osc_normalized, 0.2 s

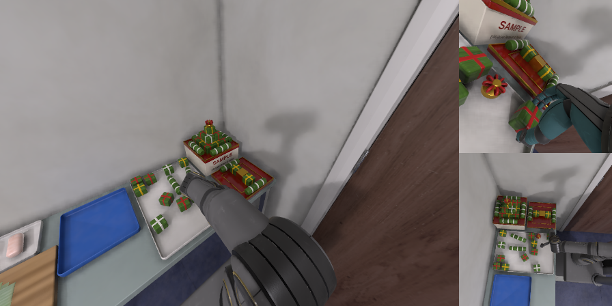R 316 -114 37, 0 0 -100, 1 -100 0, 53, tips 13 7 105, 18 72 106, 3 72 106. Base. Camera 6 103 560, 62 -51 -59, -64 -77 0

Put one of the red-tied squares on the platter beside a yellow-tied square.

[0.000, 0.000, 0.000, 0.000, 0.000, 0.000, -0.03, 0.000, 0.033, 0.000, 0.000, -0.068, 0.000, 0.000, -0.028, 0.000, 0.000, 0.000, 0.000]
